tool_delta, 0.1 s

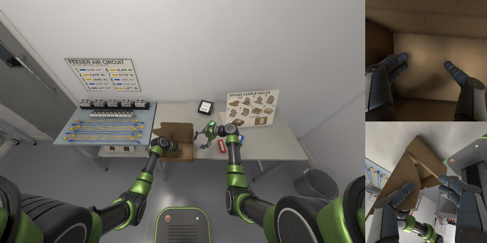R 107 786 437, -55 83 -12, 65 33 -69, 48, tips 0 -32 146, 12 32 147, -12 33 146. L -75 915 452, -2 94 33, 100 4 -5, 73, tips 0 46 145, 12 -44 147, -12 -46 146. Base. Head 0 52. Camera 1736, 0 79 61, 100 0 0

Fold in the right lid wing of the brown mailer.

R490482513510491498502t500499501i500500500m500500500 L494500511501499501498t500502500i500500500m500509501 B500500500 E500500
